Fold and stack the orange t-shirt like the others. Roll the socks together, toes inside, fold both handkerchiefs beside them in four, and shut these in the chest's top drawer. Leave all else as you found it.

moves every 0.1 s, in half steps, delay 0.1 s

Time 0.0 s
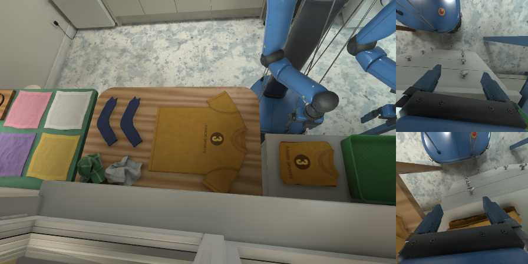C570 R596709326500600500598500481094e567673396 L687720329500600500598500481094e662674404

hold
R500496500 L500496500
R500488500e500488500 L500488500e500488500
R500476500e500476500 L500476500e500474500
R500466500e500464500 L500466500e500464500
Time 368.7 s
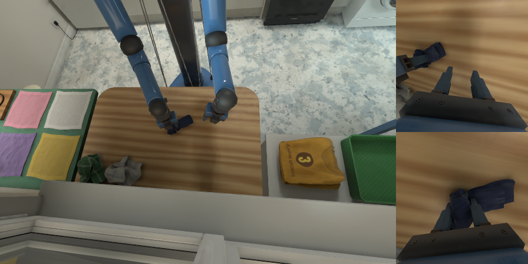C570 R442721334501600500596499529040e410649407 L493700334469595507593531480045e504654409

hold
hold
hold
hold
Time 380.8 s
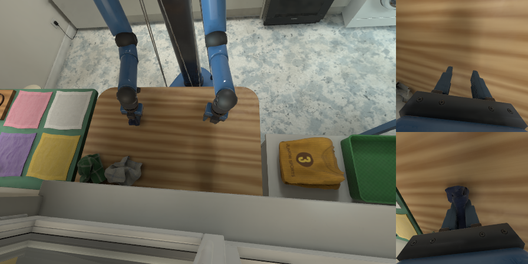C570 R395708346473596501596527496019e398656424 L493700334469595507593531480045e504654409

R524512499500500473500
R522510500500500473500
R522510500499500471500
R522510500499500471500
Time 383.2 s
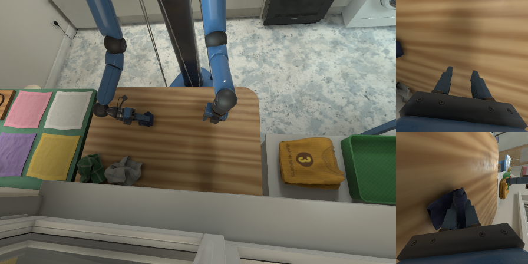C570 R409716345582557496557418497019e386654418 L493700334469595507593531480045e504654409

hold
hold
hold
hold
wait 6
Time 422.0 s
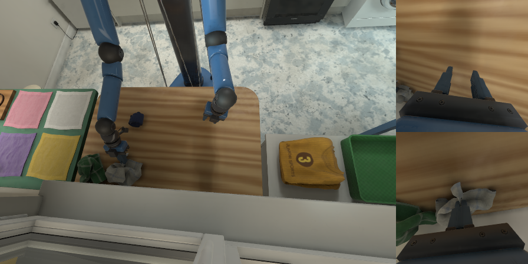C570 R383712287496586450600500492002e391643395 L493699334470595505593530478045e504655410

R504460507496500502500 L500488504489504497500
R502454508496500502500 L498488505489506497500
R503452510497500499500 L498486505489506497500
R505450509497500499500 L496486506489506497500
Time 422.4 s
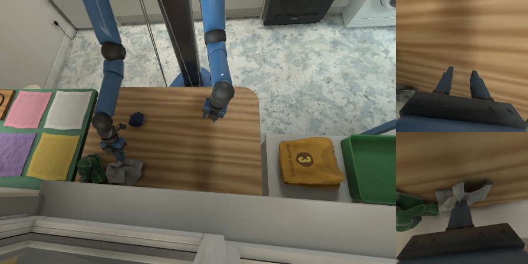C570 R384704289496585448600500492002e392646399 L492697335473596498592526472042e503656415

R505450511496500500500 L496486506487506497500
R508444512496500500500 L496484509487506497500
R511440512494500501500 L494484510486506498497
R514436511492500502500 L494482510484508499500
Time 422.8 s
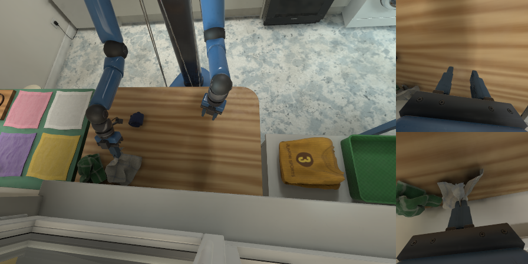C570 R385692292496584445600500492002e392648403 L492693337475596491592521466042e503657420

R518434513491500500500 L494480510482508500500
R519432515491500500500 L492478511480508501500
R519430515491500500500 L491478514480508501500
R521430514491500500500 L491480514482508500500
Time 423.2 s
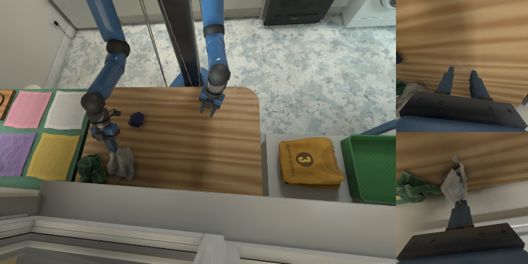C570 R388678294495580440600500492002e394650407 L490689339474594479589516458039e502658427

R521430514491500500500 L490480512482508500500
R523430513489500501500 L492480511482508500500
R527432513489500501500 L492480511482506500497
R531434513491500500500 L492480511483506502500
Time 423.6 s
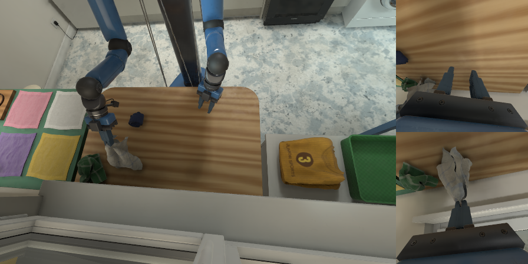C570 R393662298495575434600500492002e395651409 L488685342472591468586509451039e502658436

R533434512492500502500 L492482511486508503500
R539436511492500502500 L493484508488506504500
R541438510491500500500 L492484506489506505500
R544440511489498501500 L492486506489506505500
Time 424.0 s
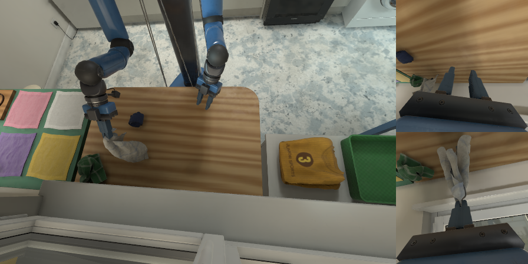C570 R401648300494571429600500492002e398651408 L487681344469586460584505446036e502658443

R546442510489500501500 L492486506488506504500
R546442510491500500500 L493486508488506504500
R546440510491500500500 L493486508491506505497
R544444511491500500500 L494486505490506503500
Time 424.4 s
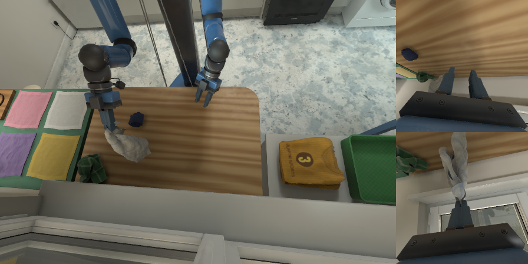C570 R411635303494565424600500492002e402649406 L485678345464581454581503442036e501657447

R540448509491500500500 L493488504488506504500
R537452506491500500500 L494490505491506505500
R533458508491500500500 L494490505493504504500
R526466507 L496492505495504503500
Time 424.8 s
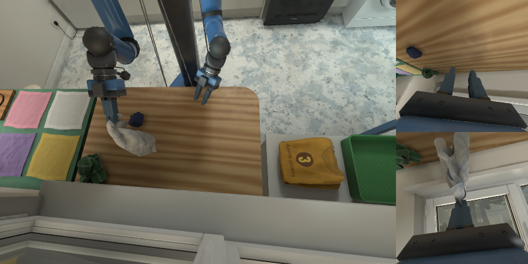C570 R420623305494560420600500492002e408647403 L483675346459576450578501438033e501657451

R521474505 L496492505496502502500
R511484503498498501500
R503494501
R500500500500500500500
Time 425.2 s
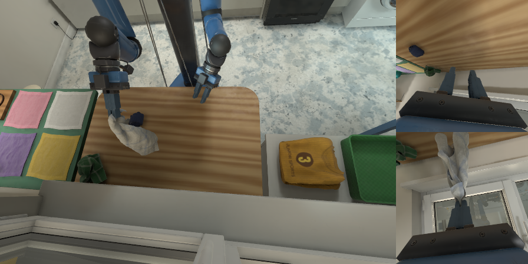C570 R424617306494557418600500492002e411646401 L483673347458575449577500437033e500656453

hold
hold
hold
hold
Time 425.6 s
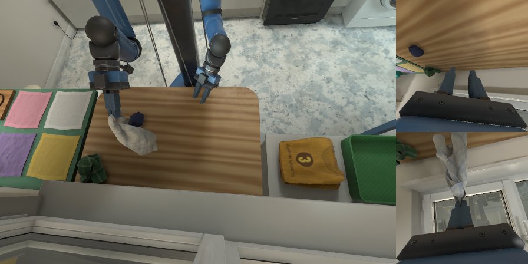C570 R424617306494557418600500492002e411646401 L483673347458575449577500437033e500656453

hold
hold
hold
hold
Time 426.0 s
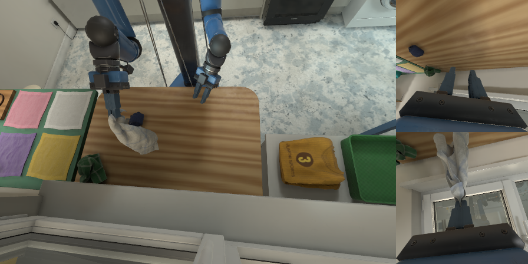C570 R424617306494557418600500492002e411646401 L483673347458575449577500437033e500656452

hold
hold
hold
hold
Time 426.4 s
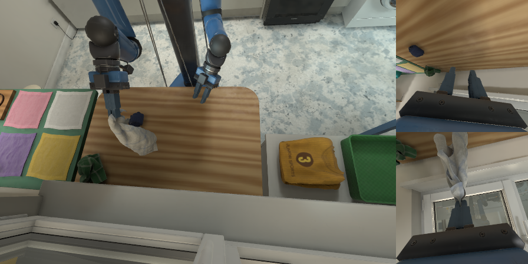C570 R424617306494557418600500492002e411646401 L483673347458575449577500437033e500656452

hold
hold
hold
hold
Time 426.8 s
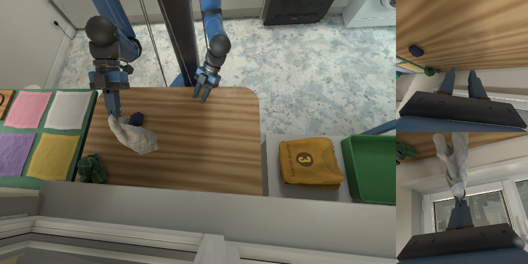C570 R424617306494557418600500492002e411646401 L483673347458575449577500437033e500656452

hold
hold
hold
hold
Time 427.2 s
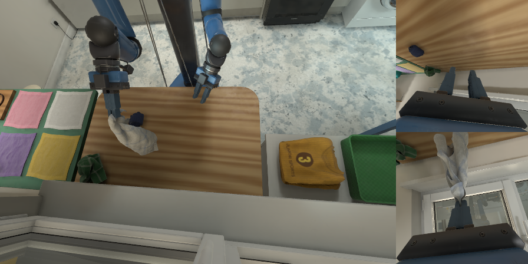C570 R424617306494557418600500492002e411646401 L483673347458575449577500437033e500656452

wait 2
R500502500 L497498499498502501500
R500506500 L493496495496504502505
R500514500 L488492490494508505500
R500520500502500499500 L482486487491512509512
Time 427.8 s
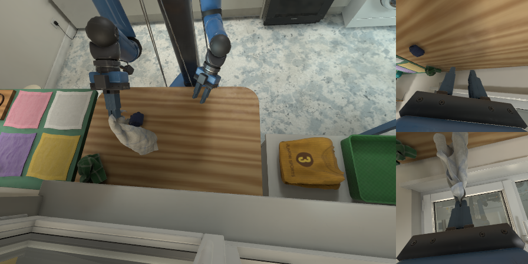C570 R424618306494557418600500492002e410646401 L482673347456574448576500436033e501656452

R500526500504500500500 L477482482489514513500
R500530500 L474480480487516514506
R500532500504500500500 L473478478487518514500
R500532500 L471478479487518514504
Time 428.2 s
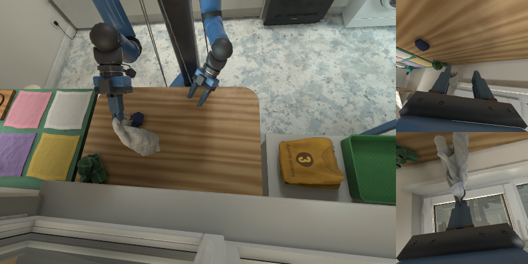C570 R424624306494559420600500492002e409647404 L477670343445565448569501428051e500657449

R500528500502500499500 L475482481489516513500
R499522503502500499500 L481484485492512511500
R499514503 L486488491495508507500
R500510500 L491492496496506505500
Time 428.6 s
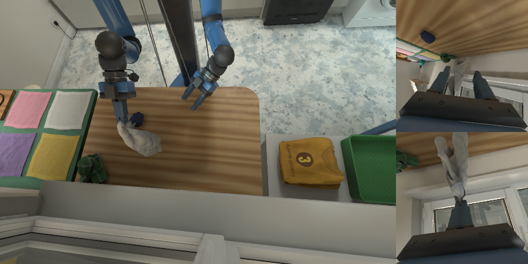C570 R424630306494561421600500492002e408649407 L472666339433555450560500420055e501658444

hold
hold
hold
hold
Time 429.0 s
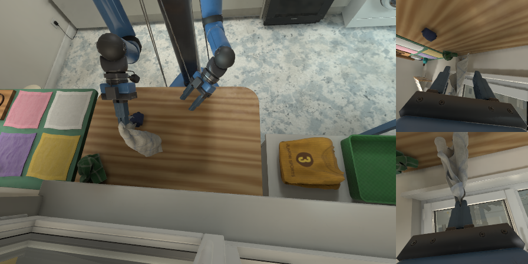C570 R424631306494561421600500492002e408649407 L471665338431553451558500419055e501658443

L500500500
L497500499
R500498500500502500500 L493498499498498501500
R500500500500504500500 L485498497496492502500
R501500502500506500500 L475496495493488504500
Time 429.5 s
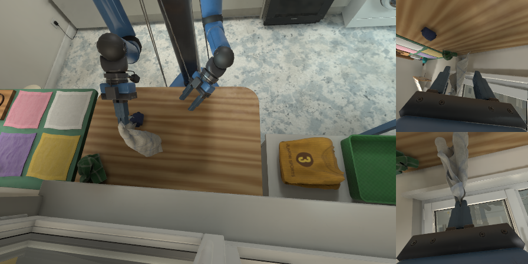C570 R424631305493561421600500491002e408649407 L470665338431552449559500420055e501658443

R501498502500508500500 L466494495492486506500
R500498500500510500500 L459494494490484507500
R500500500500510500500 L455494492490482507500
R500500500500512500500 L455494492490480507500
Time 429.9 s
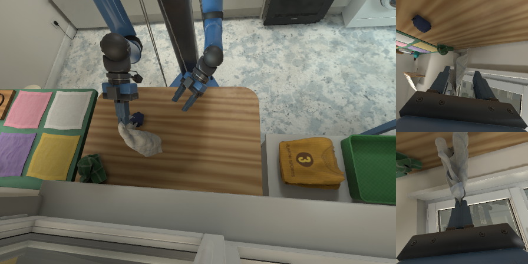C570 R424631306488561422599500485002e409649407 L462664336436546439568498427055e502657449

R500498500500512500500 L455494492490480507497
R500498500500510500500 L456494493490480507500
R498500501500510500500 L456494493490480507500
R498500501500512500500 L456494493488482506500
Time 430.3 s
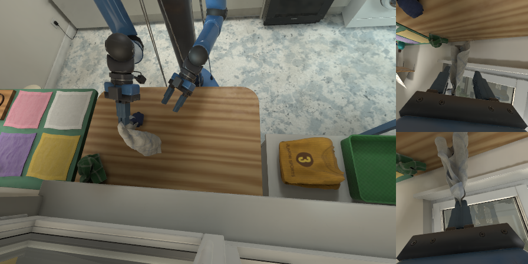C570 R424631306482561423597500476002e411648406 L452662335444538426579497438055e507656453

R500500500500512500500 L456494493488482506500
R502500499500512500500 L458492492490482507500
R500498500500512500500 L458494492490480507500
R500498500500510500500 L456494493490480507500
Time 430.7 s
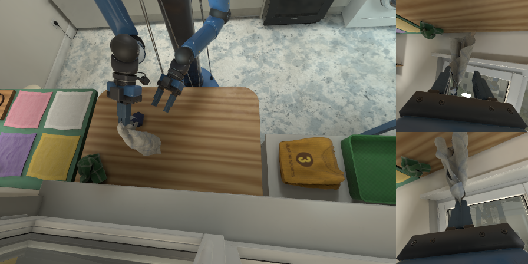C570 R424631306475561425595500468002e413647405 L442661333453529416587497450052e511656450

R500500500500510500500 L456492493490482507497
R501500502500512500500 L458492492490482507500
R501500502500512500500 L461494495490482507500
R498498501500510500500 L466492495490482507500
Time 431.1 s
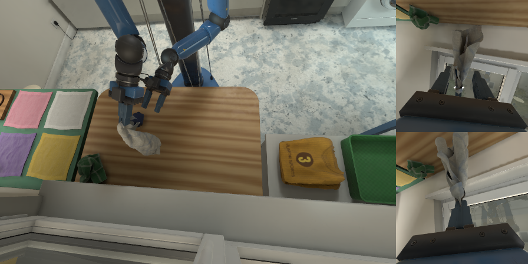C570 R424631306468561428592500460002e415646403 L432660332464520409593498463049e509657443

R500498500500506500500 L473494496492486506500
R500500500500504500500 L481496498495492503500
L491498500498496501500
hold
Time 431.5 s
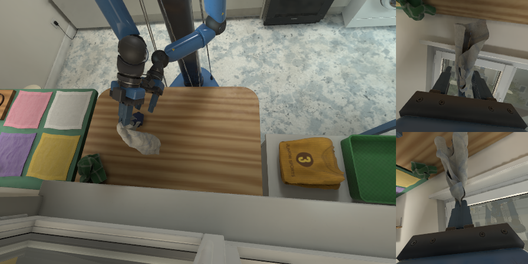C570 R424631305465561429590500456002e416645403 L427659331472514405596500471049e505658438

L500498500
hold
hold
hold
hold
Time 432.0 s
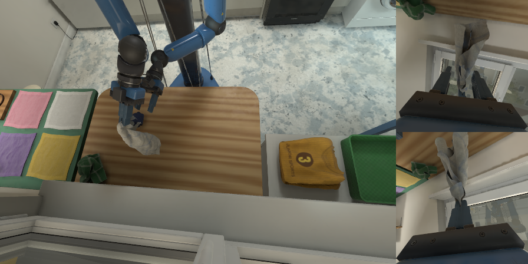C570 R424631306465561429590500456002e416645403 L427659331472514405596500472049e505658437

hold
hold
hold
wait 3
L499500498500502500500
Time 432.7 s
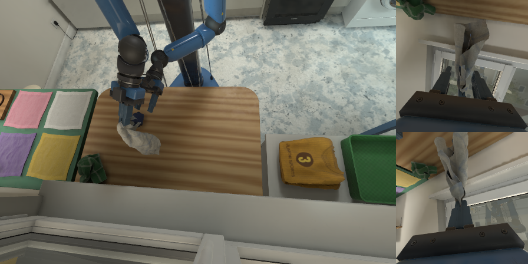C570 R424631306465561429590500456002e416645403 L427659331472514405596500472049e505658437

L500500496500506500497
L501502493500512500500
L502502490500516500500
L502502486500520500500
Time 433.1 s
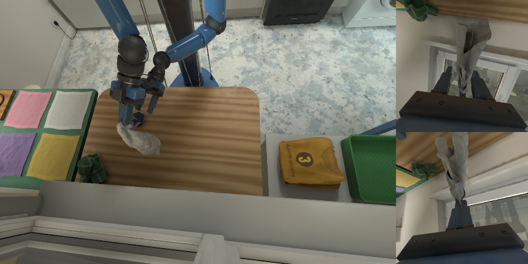C570 R424631306465561429590500456002e416645403 L427659330466514407594500466046e505658438

L501500484500522500497
L502500486500522500500
L502500486500522500500
L500502487500520500500
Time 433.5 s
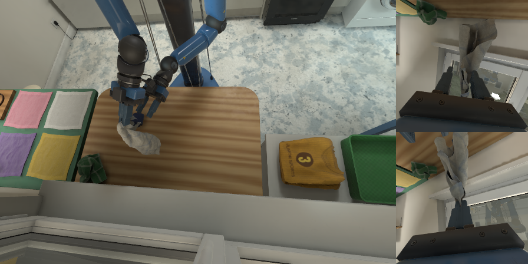C570 R424631306465561429590500456002e416645403 L427659326451514414587500451043e505658439

L501500488500520500500
L501500488500520500496
L500500487500520500500
L498500487500520500500
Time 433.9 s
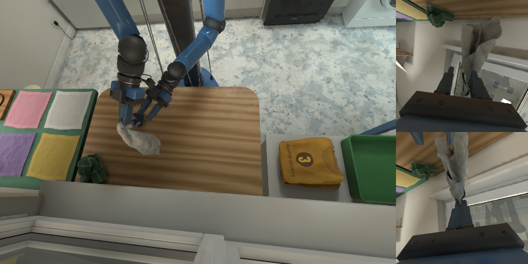C570 R424631306465561429590500456002e416645403 L427660323439514422579500439039e504658438

L494500488
L489500488500506500500
L485502488
L486502487
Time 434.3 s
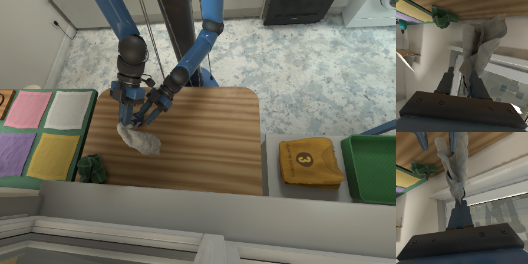C570 R424631306465561429590500456002e416645403 L426660320433514427574500432039e502658435

L486502485
L486502485500500500497
L486504487500500500497
L488502486
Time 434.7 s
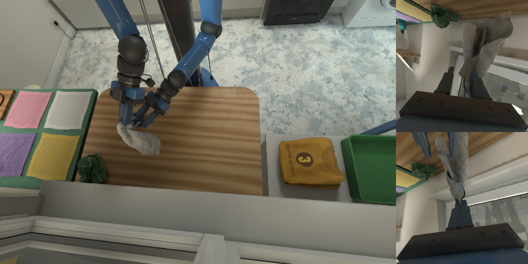C570 R424631306465561429590500456002e416645403 L423661317433514427574500432039e500658431

L489500488
L490502489
L494500492
L495500496
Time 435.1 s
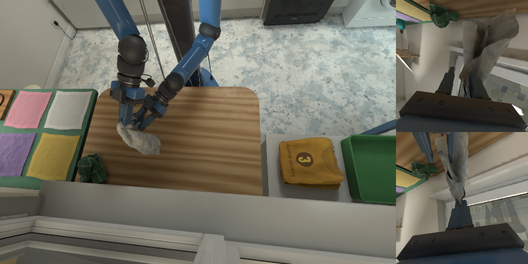C570 R424631306465561429590500456002e416645403 L420661314433514427574500432036e498658428

hold
hold
L501500502500500500489
hold
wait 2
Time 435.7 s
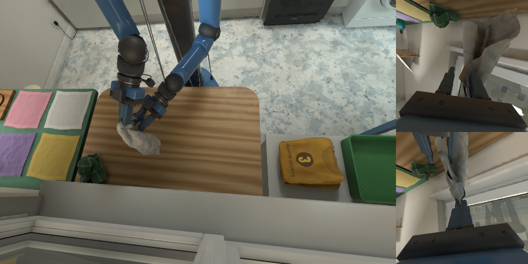C570 R424631306465561429590500456002e416645403 L420661314433514427574500432036e498658427

L500500500500500500488
hold
hold
hold
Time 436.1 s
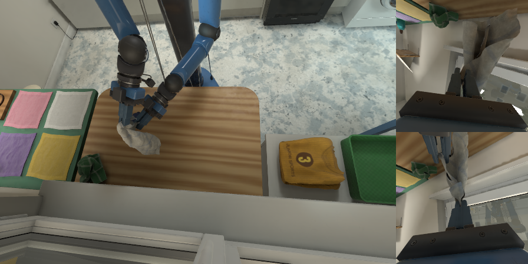C570 R424631306465561429590500456002e416645403 L420661314433514427574500432013e498658427

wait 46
L500498500500500500494
L500498500500500500494
L500500500500500500494
hold
L500500500500500500495
hold
hold
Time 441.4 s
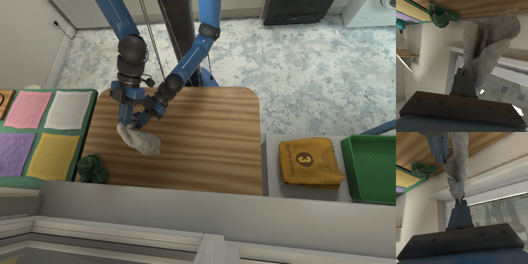C570 R424631306465561429590500456002e416645403 L420661314433514427574500432003e497658427

L501498502
hold
hold
L500500500
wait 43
R498500501 L505498502499502498500
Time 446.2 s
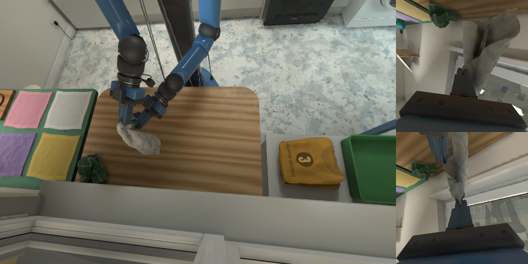C570 R424631306465561429590500456002e416645403 L420661314433514427574500432002e498658427

R495502503502498499500 L513494503501504497500
R491504505502492499500 L520492503504508495500
R489504505500488500500 L525490505506514495500
R489506505502486499500 L530486505505518493500
